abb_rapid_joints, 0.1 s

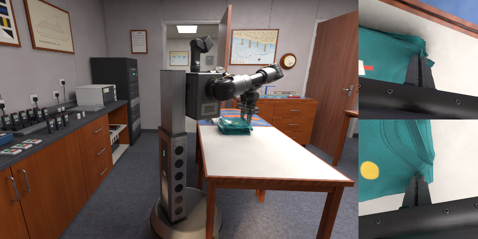R joints 105 5 -118 92 -60 13 112, 531 -50 103, 2 5 -100, 91 -41 0, 2. L joints 103 2 -124 68 -63 28 -136, 600 86 103, -7 -3 -100, 91 -42 -5, 3. Torso joints 695. Base. Camera -594 -1030 509, 44 86 -27, 89 -46 0
T_ROB_R: MoveAbsJ [104.8,5.1,-118.2,92.3,-59.5,12.6,111.8], vmax, fine, tool0;
T_ROB_R: g_MoveTo 2.4;
T_ROB_L: MoveAbsJ [102.7,1.7,-124.0,68.4,-62.6,28.1,-136.0], vmax, fine, tool0;
T_ROB_L: g_MoveTo 3.5;
Set_torso [694.7];
Set_base [0.0,0.0,0.0];

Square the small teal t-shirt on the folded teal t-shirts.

T_ROB_R: MoveAbsJ [104.8,5.0,-118.2,92.2,-59.5,12.6,111.8], vmax, fine, tool0;
T_ROB_R: g_MoveTo 0.0;
T_ROB_L: MoveAbsJ [102.3,2.2,-123.6,69.5,-62.2,26.4,-134.8], vmax, fine, tool0;
T_ROB_L: g_MoveTo 6.1;
